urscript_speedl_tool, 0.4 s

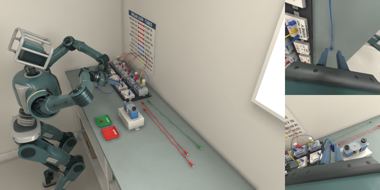R -154 738 1255, 88 42 22, 24 0 -97, 13. L -290 841 1470, -19 93 31, -86 -1 -51, 28. Base. Camera 973, 1 55 83, 100 -2 0

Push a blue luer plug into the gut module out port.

speedl(in_tool([-0.022, 0.099, 0.064, -0.24, -0.01, 0.09]), a=5) # right
rq_move(254) # right
speedl(in_tool([0.087, -0.042, -0.018, 0.00, 0.00, -0.02]), a=5) # left
rq_move(191) # left
set_base([0.000, 0.000, 0.000])
